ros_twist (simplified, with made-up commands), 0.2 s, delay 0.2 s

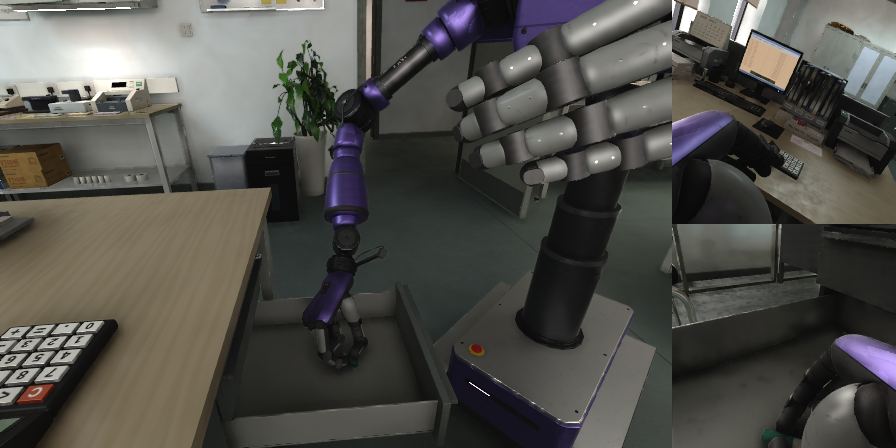R 693 -285 409, 2 51 -86, 100 0 3, 0, tips 30 62 196, 31 97 199, 12 78 114, -17 74 102, -38 72 92. L 729 31 1095, 6 -87 -49, -100 -3 -7, 168, tips 26 18 216, 37 -182 218, 7 -183 219, -22 -184 213, -49 -181 180. Camera 1131 188 1141, -59 -68 -44, -75 66 -3

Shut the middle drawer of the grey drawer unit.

right_twist: {linear: {x: 0.000, y: 0.000, z: 0.000}, angular: {x: 0.00, y: 0.00, z: 0.00}}
right_gripper: {position: 0.005}
right_thumb: {thumb_x: 0.000, thumb_y: 0.019, thumb_z: 0.000}
right_index: {index_x: -0.001, index_y: 0.004, index_z: -0.005}
right_middle: {middle_x: -0.005, middle_y: -0.005, middle_z: 0.041}
right_ring: {ring_x: 0.000, ring_y: 0.000, ring_z: 0.010}
right_little: {little_x: 0.002, little_y: -0.016, little_z: 0.029}
left_twist: {linear: {x: 0.000, y: 0.000, z: 0.000}, angular: {x: 0.00, y: 0.00, z: 0.00}}
left_gripper: {position: 0.168}
left_thumb: {thumb_x: 0.000, thumb_y: 0.000, thumb_z: 0.000}
left_index: {index_x: 0.000, index_y: 0.000, index_z: 0.000}
left_middle: {middle_x: 0.000, middle_y: 0.000, middle_z: 0.000}
left_ring: {ring_x: 0.000, ring_y: 0.000, ring_z: 0.000}
left_little: {little_x: 0.000, little_y: 0.000, little_z: 0.000}
